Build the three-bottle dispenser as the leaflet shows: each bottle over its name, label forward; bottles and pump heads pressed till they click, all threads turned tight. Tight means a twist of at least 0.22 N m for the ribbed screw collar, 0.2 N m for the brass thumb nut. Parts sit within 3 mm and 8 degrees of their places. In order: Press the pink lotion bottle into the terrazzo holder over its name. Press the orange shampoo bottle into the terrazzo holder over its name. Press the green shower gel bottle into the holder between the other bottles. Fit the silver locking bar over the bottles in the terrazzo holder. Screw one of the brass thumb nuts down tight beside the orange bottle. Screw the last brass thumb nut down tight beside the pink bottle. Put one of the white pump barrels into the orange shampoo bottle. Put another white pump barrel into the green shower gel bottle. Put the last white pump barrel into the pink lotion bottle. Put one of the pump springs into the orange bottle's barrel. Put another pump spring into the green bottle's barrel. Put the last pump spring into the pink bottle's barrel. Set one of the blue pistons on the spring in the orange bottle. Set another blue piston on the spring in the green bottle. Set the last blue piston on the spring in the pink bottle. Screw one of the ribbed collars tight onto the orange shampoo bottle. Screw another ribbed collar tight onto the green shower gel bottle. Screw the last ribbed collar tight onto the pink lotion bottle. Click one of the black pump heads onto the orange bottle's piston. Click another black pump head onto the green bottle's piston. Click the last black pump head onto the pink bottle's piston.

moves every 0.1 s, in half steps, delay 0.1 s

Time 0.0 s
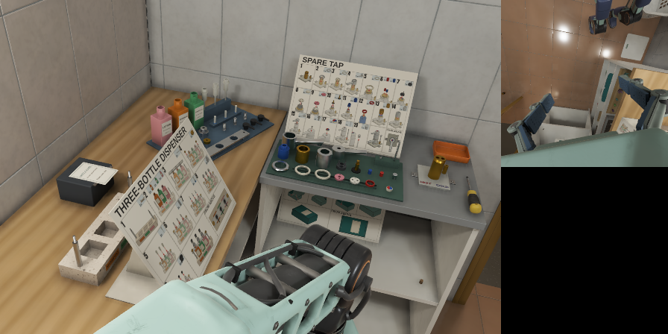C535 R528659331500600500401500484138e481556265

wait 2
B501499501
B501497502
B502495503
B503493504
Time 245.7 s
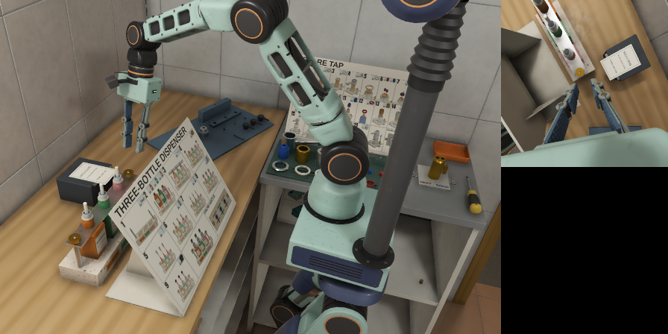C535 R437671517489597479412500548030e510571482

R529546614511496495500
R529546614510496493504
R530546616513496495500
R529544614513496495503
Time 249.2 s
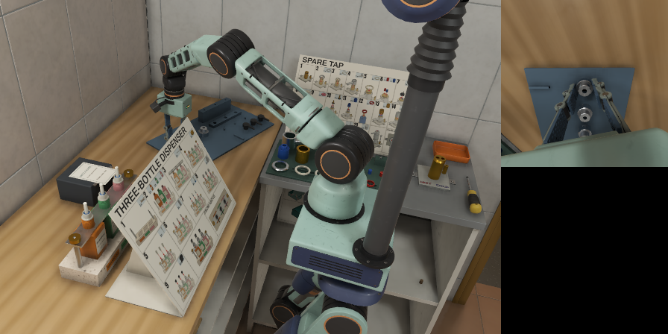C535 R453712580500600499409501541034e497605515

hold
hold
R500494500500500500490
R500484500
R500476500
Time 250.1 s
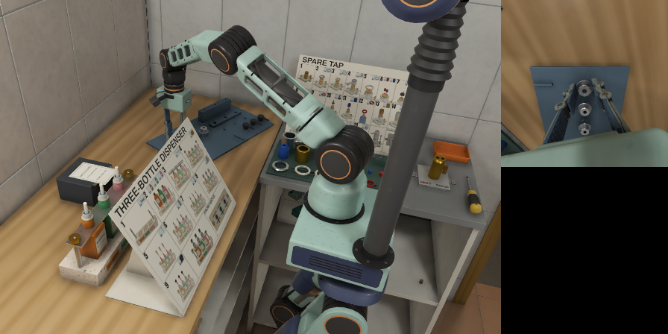C535 R453707580500600499409500541034e498602514

hold
R500500500
hold
hold
R498492490
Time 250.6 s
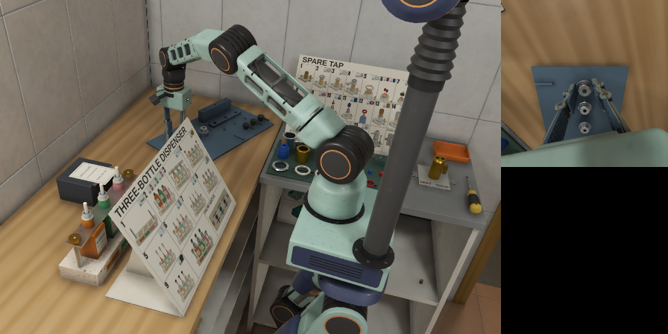C535 R453706580500600499409501541034e498602514

R494480476
R487462455
R483448434e496452441
R478438414e500444428
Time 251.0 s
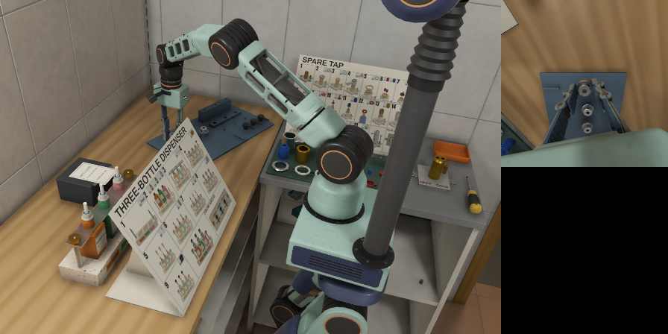C535 R451700573500600500409500541034e499597509

R475434400
R473436396
R472438393499500498500
R471442391
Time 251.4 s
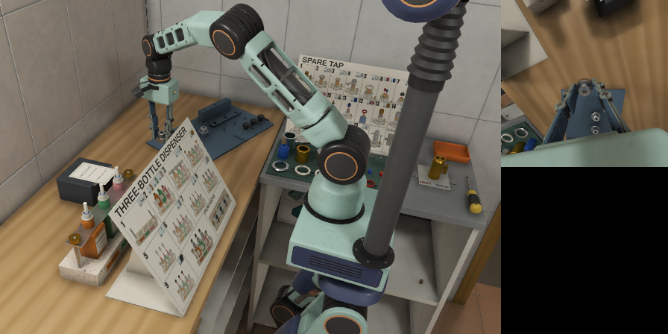C535 R446686552500600500409500541034e500584493

R472446388
R472452388
R471456386
R470458384
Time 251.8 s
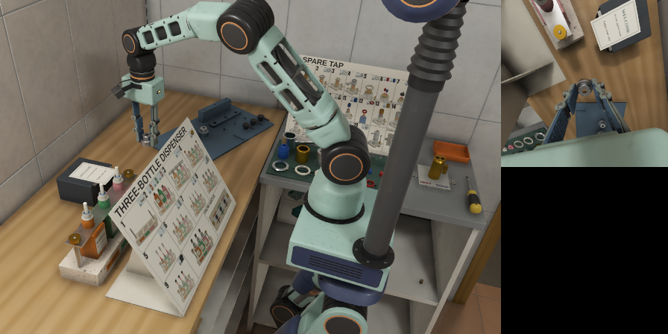C535 R439674527500600500409500541034e504575478

R470458384
R468458385
R470460383
R470462383
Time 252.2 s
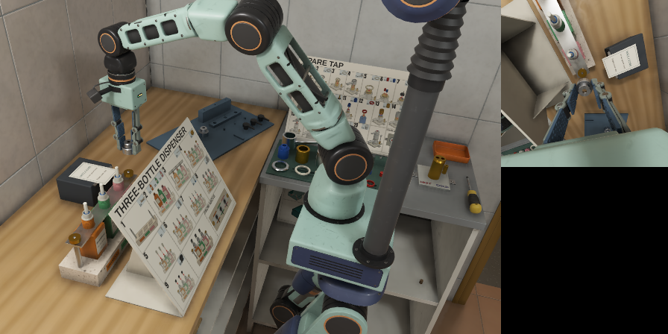C535 R433665502500600500409500541034e508570467

R470466383
R469472381
R469480381
R469492381
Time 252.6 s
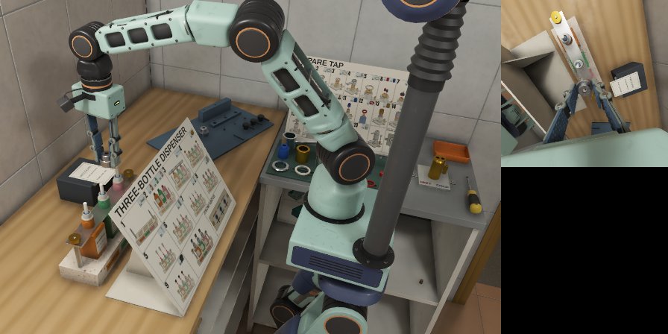C535 R426658476500600500409500541034e510570457

R471504386
R476518408
R484532437
R491544469
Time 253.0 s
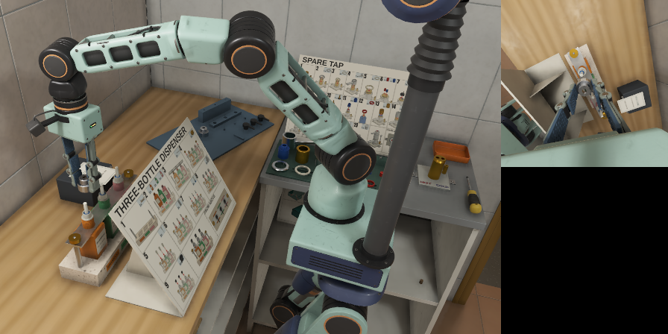C535 R420660454501600501409501541034e507574449

R496550491
R500546500
R501534502
R501522502
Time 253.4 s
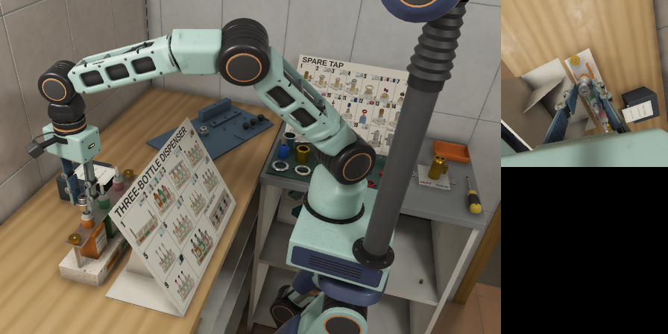C535 R419670451501600500409501541034e504577447

R501514502
hold
hold
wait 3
R500502500
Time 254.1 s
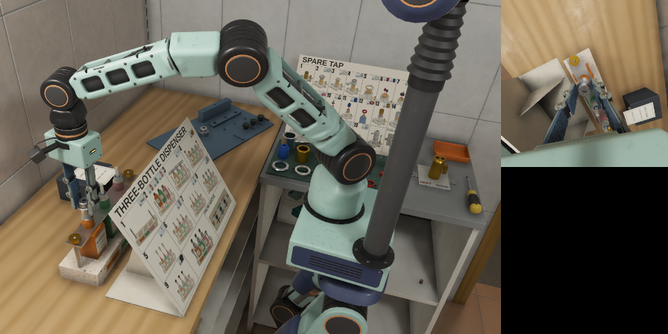C535 R420673451500600500409500541034e504578446

R499504498
R499506498
R500506500
R502506499
